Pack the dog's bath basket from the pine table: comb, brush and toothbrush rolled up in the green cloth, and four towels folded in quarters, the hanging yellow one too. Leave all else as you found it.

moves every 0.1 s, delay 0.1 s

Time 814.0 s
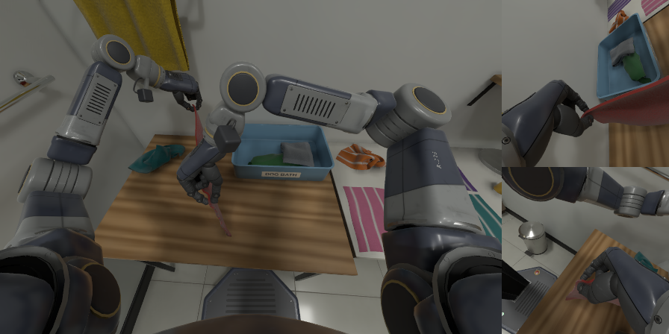C552 R480581292516594470401513490000t515538624i516555624m507545563r490543556l478542551e573545315 L454580379502596528409513460000t516461623i516446624m507455563r490457556l478458551e401573297 E500552

hold
hold
hold
hold
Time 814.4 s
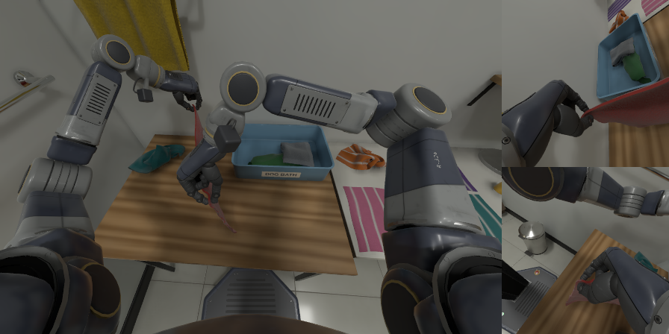C552 R480581292516594470401513490000t515538624i516555624m507545563r490543556l478542551e573545315 L454580379502596528409513460000t516461623i516446624m507455563r490457556l478458551e401573297 E500552

hold
hold
hold
hold
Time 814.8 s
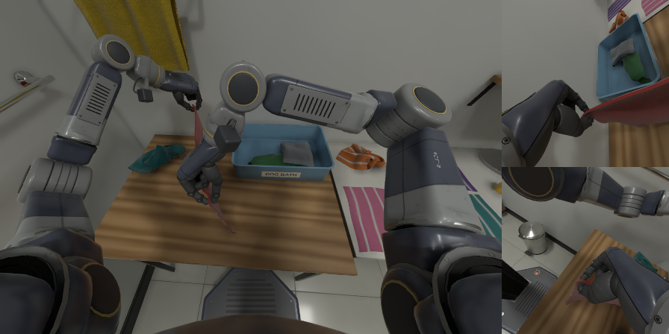C552 R480581292516594470401513490000t515538624i516555624m507545563r490543556l478542551e573545315 L454580379502596528409513460000t516461623i516446624m507455563r490457556l478458551e401573297 E500552

hold
hold
hold
hold
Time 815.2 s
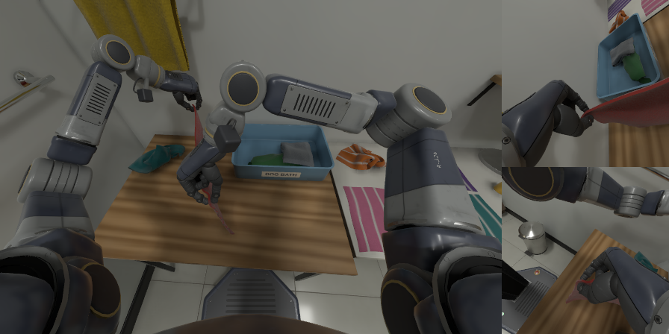C552 R480581292516594470401513490000t515538624i516555624m507545563r490543556l478542551e573545315 L454580379502596528409513460000t516461623i516446624m507455563r490457556l478458551e401573297 E500552

hold
hold
hold
hold
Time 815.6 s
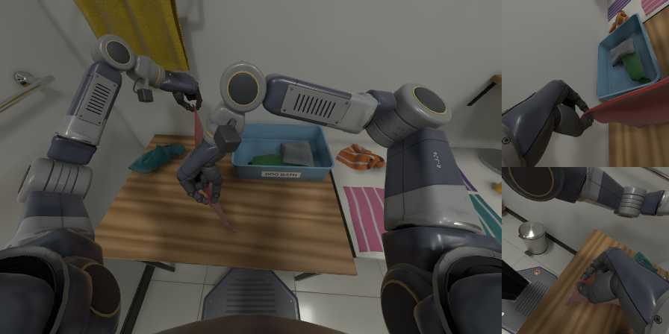C552 R480581292516594470401513490000t515538624i516555624m507545563r490543556l478542551e573545315 L454580379502596528409513460000t516461623i516446624m507455563r490457556l478458551e401573297 E500552

hold
hold
hold
hold
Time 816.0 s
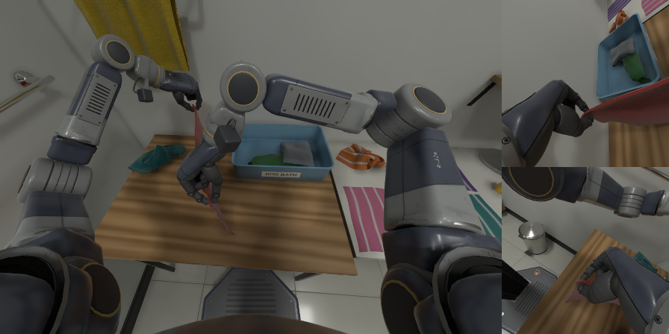C552 R480581292516594470401513490000t515538624i516555624m507545563r490543556l478542551e573545315 L454580379502596528409513460000t516461623i516446624m507455563r490457556l478458551e401573297 E500552

hold
hold
hold
hold
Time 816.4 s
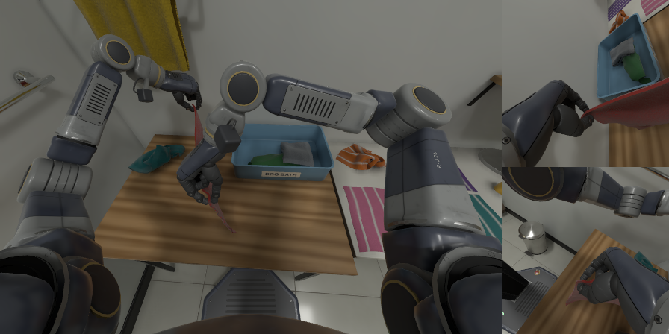C552 R480581292516594470401513490000t515538624i516555624m507545563r490543556l478542551e573545315 L454580379502596528409513460000t516461623i516446624m507455563r490457556l478458551e401573297 E500552

hold
hold
hold
hold
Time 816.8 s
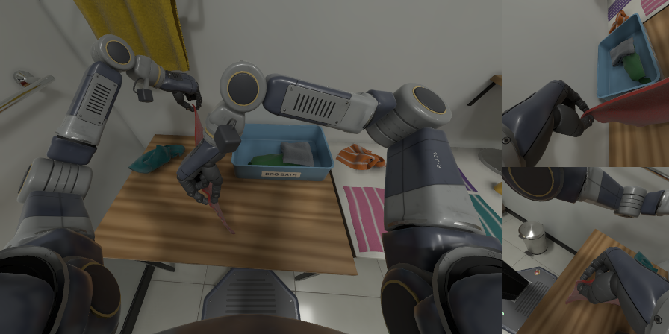C552 R480581292516594470401513490000t515538624i516555624m507545563r490543556l478542551e573545315 L454580379502596528409513460000t516461623i516446624m507455563r490457556l478458551e401573297 E500552

hold
R500508498 L500507499
R499515498 L499515499
R498516498 L498516498
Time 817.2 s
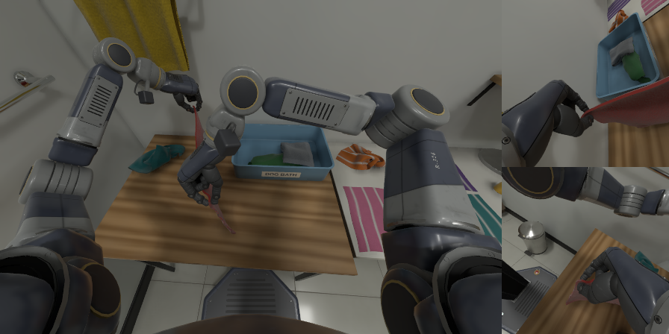C552 R480583292516594470401513490000t515538624i516555624m507545563r490543556l478542551e573546315 L454583379502596528409514460000t516461623i516446624m507455563r490457556l478458551e401574297 E500552

R497512497 L497512498
R495509496500500501500 L494509497500500501500
R492506496 L491506496
R487504495500500502500 L488504495499500501500
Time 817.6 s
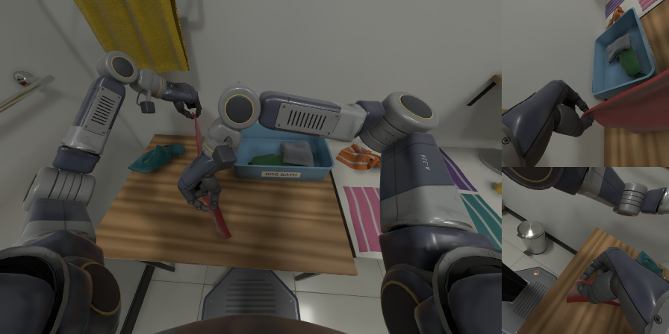C552 R477588291515594470401512490000t515538624i516555624m507545563r490543556l478542551e572549316 L451588378501596528409513460000t516461623i517446624m507455563r490457556l478458551e400578295 E500552

R484504494e487501503 L485503494499500501500
R483504494500501502500e486498502 L483503494499499502500
R484505494 L483504493
R485506494500501502500 L485505494499500502500e494501493
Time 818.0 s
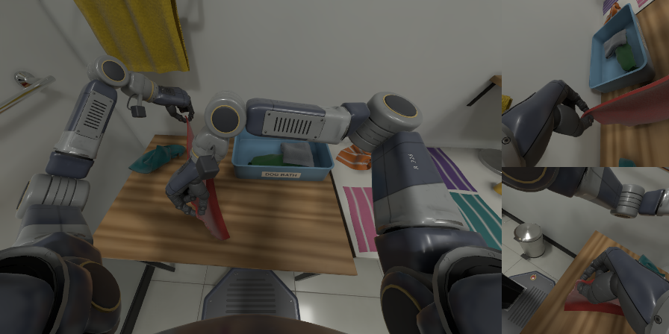C552 R470590289513595470401510491000t515538624i516555624m507545563r490543556l478542551e567549317 L444590376499596526409510459000t516461623i517446624m507455563r490457556l478458551e398579292 E500552

R486507495500501503500 L486506495499500502500e494499493
R487508495 L487508495499499502500
R487510494500501502500 L487510495499499502500
R486511494500501503500 L486511494499500502500
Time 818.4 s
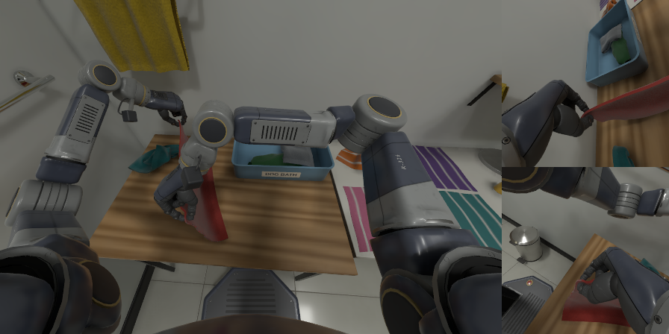C552 R463594287510595470401508492000t515538624i516555624m507545563r490543556l478542551e561551318 L438594374497597525409508458000t516461623i517446624m507455563r490457556l478458551e395580288 E500552

R486512494 L486512494499500502500
R487513495500501502500 L486513495499499503500
R487515495500501503500 L487514495499499503500
R487516494500501503500e490507501 L487515495
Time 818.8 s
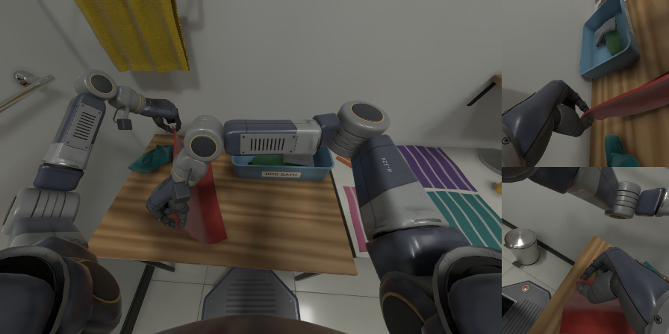C552 R457600285506595469400504493000t515538624i516555624m507545563r490543556l478542551e557555318 L431600372493597524409504458000t516461623i517446624m507455563r490457556l478458551e394582285 E500552

R487517494501500503500 L487516495499500502500
R486517495501501503500 L486517495499499503500
R486519495500501502500 L486519494499499502500
R487520495500501502500 L487519495499500502500
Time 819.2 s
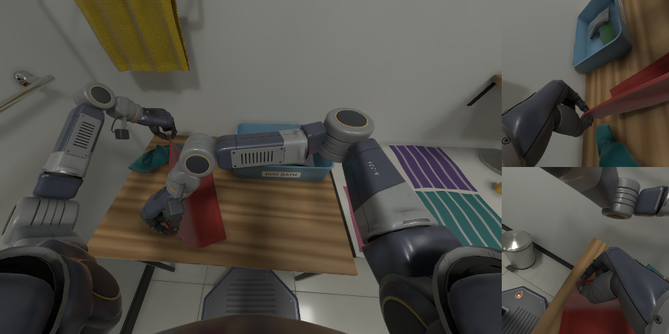C552 R450608283502595469400501494000t515538623i516555624m507545563r490543556l478542551e552558318 L424607370490597522410500457000t516461623i517446624m507455563r490457556l478458551e393585282 E500552

R487521494500501503500 L486520495499500502500e498505492
R487521495 L486521495499499502500
R488521495500500502500 L488521495499499502500
R492513497e492508498 L493513496
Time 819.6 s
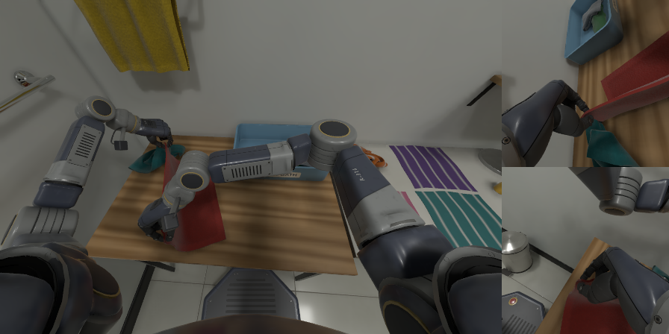C552 R444617282500595469400498495000t515538623i516555625m507545563r490543556l478542551e547565317 L418617369487597520410497456000t516461623i517446624m507455563r490457556l478458551e392589278 E500552

Re499500500
hold
hold
hold
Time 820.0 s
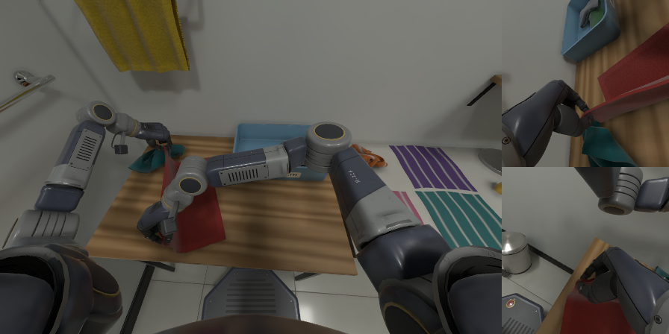C552 R443619281499595469400497494000t515538623i516555625m507545563r490543556l478542551e545566317 L417619368487597520410497456000t516461623i517446624m507455563r490457556l478458551e392590276 E500552

hold
R500499499 L501498500
hold
hold
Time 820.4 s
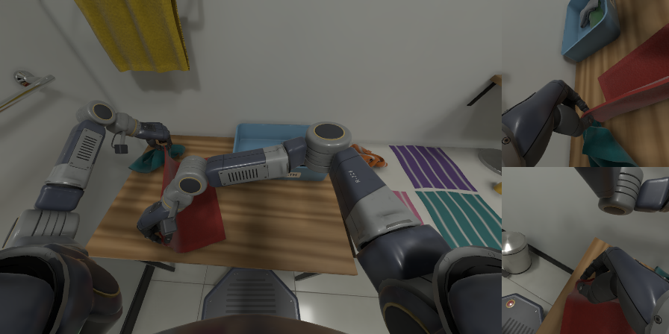C552 R442619281499595469400497495000t515538623i516555625m507545563r490543556l478542551e545566317 L417619368487597520410497456000t516461623i517446624m507455563r490457556l478458551e392590277 E500552

R501499499
hold
hold
hold
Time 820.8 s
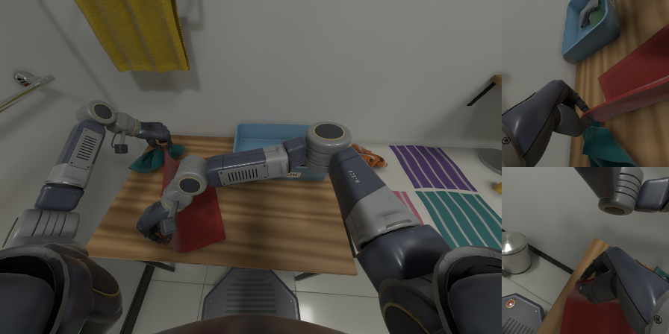C552 R442619281499595469400497495000t515538623i516555625m507545563r490543556l478542551e545566317 L417619368487597520410497456000t516461623i517446624m507455563r490457556l478458551e392590277 E500552

hold
R509500502500501502500 L508500503500500502500
R517500505500502504500 L516500506499499504500
R521501507500502505500 L521500508498499504500
R521501506499501505500 L521500507498499504500
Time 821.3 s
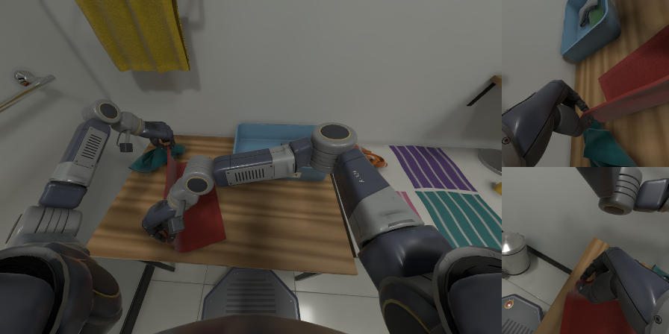C552 R446619283496595469400494496000t515538623i516555625m507545563r490543556l478542551e550567317 L420619370484597519411494456000t516461623i517446624m507455563r490457556l478458551e394590279 E500552

R521503506499501505500e530509498 L521502506498498505500
R521504506500502506500 L521504506498498506500
R522506505500502506500 L522505506497498506500
R521507504500502506500 L521506505497498506500e509492516
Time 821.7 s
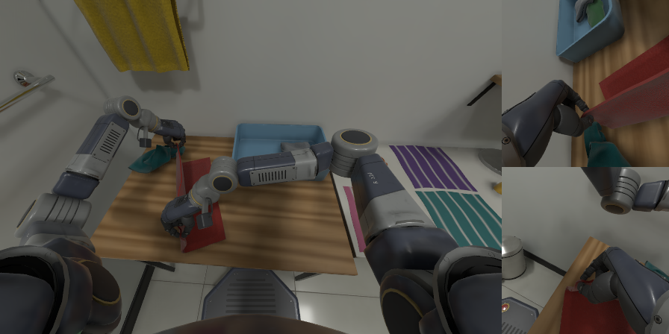C552 R454621286487594469401486499000t515538623i516556625m507545563r490543556l478542551e563571316 L428621373476596516412486454000t516461623i517446624m507455563r490457556l478458551e396588285 E500552

R519508503500502506500 L519507504498499506500e508492514
R517509503500502506500 L516508504498499506500
R514510502499502506500 L514510503498499505500
R513511502499502506500 L514511503498498505500
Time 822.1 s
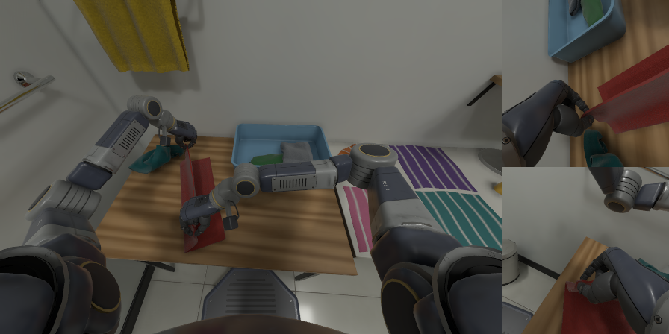C552 R462624288477592469403476502000t515539623i516556625m507545563r490543556l478542551e576579312 L436624375467594511415476453000t516461623i517446624m507455563r490457556l478458551e400585291 E500552

R513512502500501505500 L513511503498498505500
R512512502500501505500 L512511503498499505500
R511512501500502505500 L510511503498499505500
R510512501500502505500 L510512502498499505500
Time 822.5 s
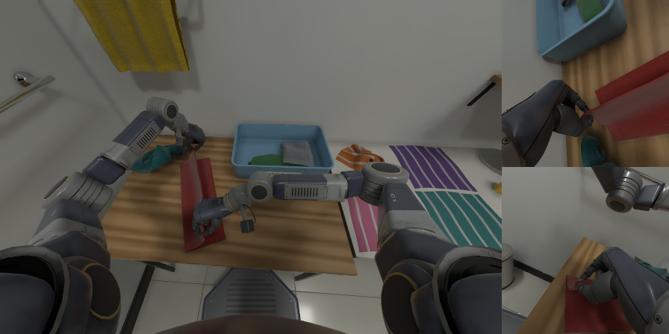C552 R467630289469590469405468504000t515539623i516556625m507545563r490543556l478542551e585588305 L441630377460591507418468452000t516461623i517446624m507455563r490457556l478458551e404584296 E500552

R509513501500501504500 L509512502498499504500
R509513502500501504500e510518482 L509512502498499504500
R508513501499501504500e509517481 L507512501498499504500
R507512500499501504500e507517480 L506512501499499504500
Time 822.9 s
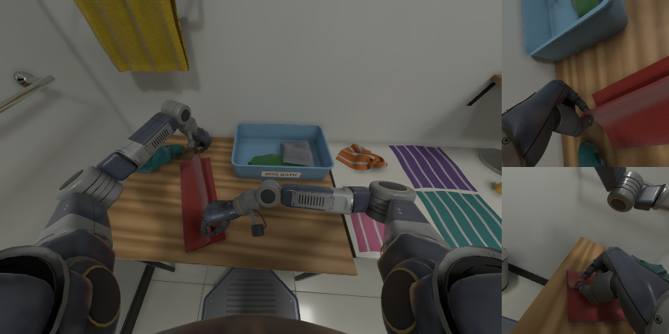C552 R470635290462587470408462506000t515539623i516556625m507545563r490543556l478542551e590596296 L444635378454589503422461452000t516461623i517446624m507455563r490457556l478458551e409584300 E500552

R505512500500501503500e505515483 L506511500499499503500
R504512500500501502500e503512487 L505511500
R504510500 L504510500500500501500
R503509500500500501500 L502510500500500501500
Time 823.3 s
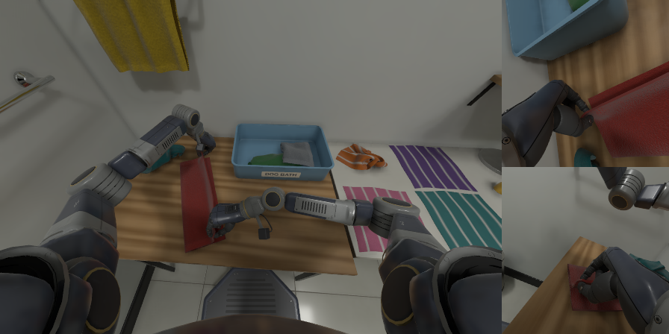C552 R472641291457585469410457508000t515539623i516556625m507545563r490543556l478542551e593603289 L447640379450587500424457452000t516461623i517446624m507455563r490457556l478458551e413585302 E500552

R502509500500501502500 L502509500499500501500
R502509499 L502508500499500502500
L502504499
L501501499
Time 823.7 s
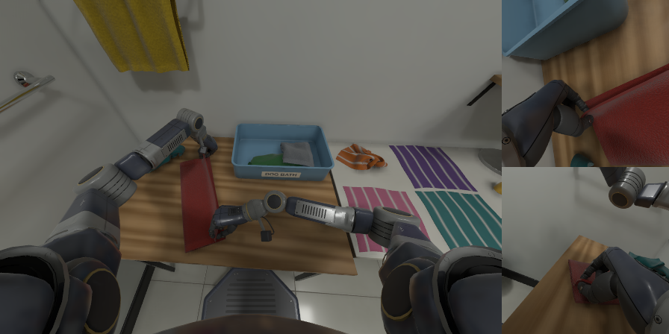C552 R473645291455584470411455509000t515539623i516556625m507545563r490543556l478542551e593607284 L447645379448586499425454452000t516461623i517446624m507455563r490457556l478458551e415586303 E500552

R500500499
hold
Li501509497
Rt501506498i501492497m500500502r500499502l500499501 Lt500494498i501506498m500500502r500501502l500501501
R501499500t500498500i500500499m500500504r500498505l501498505 L501498499t499502500i499497500m500501507r500501504l501502503
R502499500t500492501i499506500m500498508r500496507l501497506 L502498499t499507501i499491501m500501506r500503507l501502507
